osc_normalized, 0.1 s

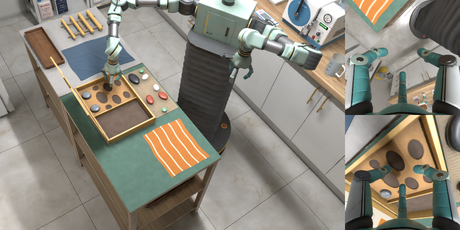R 435 -483 83, 9 -6 -99, 5 100 -5, 54, tips 0 -35 146, 30 18 146, -30 17 146. L 358 192 422, 0 0 -100, -64 -77 0, 73, tips 0 45 146, 39 -22 146, -39 -22 146. Base. Camera 1543 291 1604, -56 -19 -81, -42 90 9

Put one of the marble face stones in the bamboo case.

[-0.111, 0.085, -0.001, 0.010, 0.015, -0.011, 0.23, 0.000, 0.000, 0.000, 0.000, 0.000, 0.000, 0.000, 0.000, 0.000, 0.000, 0.000, 0.000, 0.000, 0.000, 0.000, -0.04, 0.000, 0.000, 0.000, 0.000, 0.000, 0.000, 0.000, 0.000, 0.000, 0.000, 0.000, 0.000]
